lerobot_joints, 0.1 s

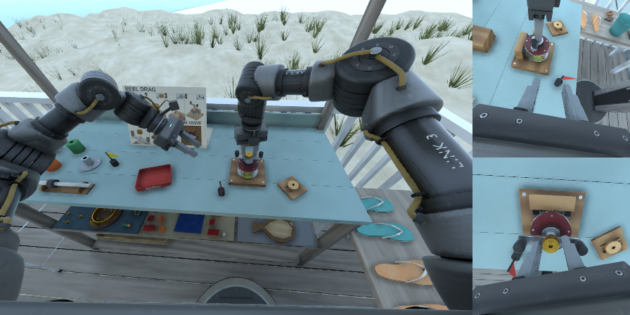R joints 108 0 -114 73 -72 24 150, 582 -44 135, 0 0 -100, 23 -97 0, 36. L joints 80 43 -61 101 -75 22 -119, 529 149 207, -3 -71 -70, -100 4 0, 39. Torso joints 718. Base. Camera 131 1 576, 70 1 -72, 2 -100 0
{"right_j1.pos": 107.9, "right_j2.pos": -0.3, "right_j3.pos": -114.1, "right_j4.pos": 73.2, "right_j5.pos": -71.8, "right_j6.pos": 24.2, "right_j7.pos": 150.4, "right_grip.pos": 33, "left_j1.pos": 79.6, "left_j2.pos": 42.9, "left_j3.pos": -60.9, "left_j4.pos": 100.8, "left_j5.pos": -74.6, "left_j6.pos": 21.8, "left_j7.pos": -119.2, "left_grip.pos": 36, "t1.pos": 718.5, "forward.pos": 0.0, "left.pos": 0.0, "turn_left.pos": 0.0}

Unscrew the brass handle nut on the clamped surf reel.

{"right_j1.pos": 107.9, "right_j2.pos": -0.4, "right_j3.pos": -114.1, "right_j4.pos": 73.0, "right_j5.pos": -71.9, "right_j6.pos": 24.2, "right_j7.pos": 150.4, "right_grip.pos": 13, "left_j1.pos": 79.6, "left_j2.pos": 42.9, "left_j3.pos": -60.9, "left_j4.pos": 100.8, "left_j5.pos": -74.6, "left_j6.pos": 21.8, "left_j7.pos": -119.2, "left_grip.pos": 36, "t1.pos": 718.5, "forward.pos": 0.0, "left.pos": 0.0, "turn_left.pos": 0.0}
